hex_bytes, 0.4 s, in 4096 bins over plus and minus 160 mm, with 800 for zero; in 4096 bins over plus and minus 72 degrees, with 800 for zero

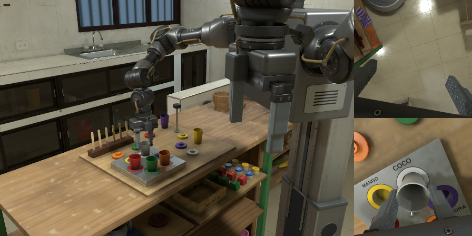R -139 592 1277, 0 100 0, 86 0 51, 45. L 115 187 461, 0 100 0, 27 0 -96, 110. Base. Camera 677, 0 35 94, 100 0 0

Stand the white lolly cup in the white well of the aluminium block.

8017FD81F80080D80077F800800800800800800000800800800
